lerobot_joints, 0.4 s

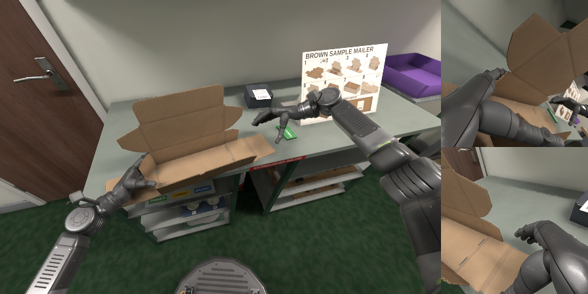R joints 70 35 -61 59 116 -68 -14, 574 -139 919, -41 53 -74, 78 62 2, 96, tips 15 -15 121, 21 104 124, 4 107 125, -12 107 122, -28 104 102. L joints -21 29 12 116 114 -33 6, 385 223 895, 29 -96 -3, -96 -29 -2, 96, tips 57 17 115, 26 -133 107, 4 -140 111, -15 -137 104, -31 -125 83. Torso joints 270. Base. Head 3 45. Camera 100 4 1357, 66 4 -75, 6 -100 0
{"right_j1.pos": 70.0, "right_j2.pos": 34.9, "right_j3.pos": -61.0, "right_j4.pos": 59.1, "right_j5.pos": 116.0, "right_j6.pos": -68.3, "right_j7.pos": -14.5, "right_grip.pos": 100, "right_thumb_x.pos": 15.1, "right_thumb_y.pos": -15.5, "right_thumb_z.pos": 120.9, "right_index_x.pos": 20.9, "right_index_y.pos": 104.4, "right_index_z.pos": 124.5, "right_middle_x.pos": 3.8, "right_middle_y.pos": 107.1, "right_middle_z.pos": 124.7, "right_ring_x.pos": -12.5, "right_ring_y.pos": 106.7, "right_ring_z.pos": 121.9, "right_little_x.pos": -28.1, "right_little_y.pos": 104.2, "right_little_z.pos": 102.3, "left_j1.pos": -21.2, "left_j2.pos": 28.7, "left_j3.pos": 11.9, "left_j4.pos": 116.1, "left_j5.pos": 114.1, "left_j6.pos": -33.4, "left_j7.pos": 5.9, "left_grip.pos": 100, "left_thumb_x.pos": 56.9, "left_thumb_y.pos": 16.6, "left_thumb_z.pos": 115.0, "left_index_x.pos": 25.6, "left_index_y.pos": -132.9, "left_index_z.pos": 107.1, "left_middle_x.pos": 4.5, "left_middle_y.pos": -139.8, "left_middle_z.pos": 110.8, "left_ring_x.pos": -14.9, "left_ring_y.pos": -137.0, "left_ring_z.pos": 104.5, "left_little_x.pos": -30.5, "left_little_y.pos": -125.3, "left_little_z.pos": 83.0, "t1.pos": 269.7, "forward.pos": 0.0, "left.pos": 0.0, "turn_left.pos": 0.0, "pan.pos": 3.2, "tilt.pos": 45.3}

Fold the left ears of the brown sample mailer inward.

{"right_j1.pos": 76.8, "right_j2.pos": 28.7, "right_j3.pos": -66.2, "right_j4.pos": 50.1, "right_j5.pos": 110.8, "right_j6.pos": -74.4, "right_j7.pos": -28.1, "right_grip.pos": 100, "right_thumb_x.pos": 15.0, "right_thumb_y.pos": -12.4, "right_thumb_z.pos": 123.5, "right_index_x.pos": 20.9, "right_index_y.pos": 105.8, "right_index_z.pos": 124.4, "right_middle_x.pos": 3.9, "right_middle_y.pos": 106.7, "right_middle_z.pos": 125.4, "right_ring_x.pos": -12.6, "right_ring_y.pos": 107.0, "right_ring_z.pos": 121.9, "right_little_x.pos": -28.1, "right_little_y.pos": 104.3, "right_little_z.pos": 102.5, "left_j1.pos": -21.1, "left_j2.pos": 27.3, "left_j3.pos": 11.8, "left_j4.pos": 114.6, "left_j5.pos": 115.5, "left_j6.pos": -34.8, "left_j7.pos": 5.1, "left_grip.pos": 100, "left_thumb_x.pos": 55.4, "left_thumb_y.pos": 14.4, "left_thumb_z.pos": 116.0, "left_index_x.pos": 24.6, "left_index_y.pos": -127.8, "left_index_z.pos": 111.1, "left_middle_x.pos": 4.4, "left_middle_y.pos": -140.5, "left_middle_z.pos": 110.1, "left_ring_x.pos": -15.0, "left_ring_y.pos": -136.9, "left_ring_z.pos": 104.5, "left_little_x.pos": -30.1, "left_little_y.pos": -125.2, "left_little_z.pos": 83.1, "t1.pos": 269.8, "forward.pos": 0.0, "left.pos": -0.1, "turn_left.pos": 0.0, "pan.pos": 3.2, "tilt.pos": 45.3}
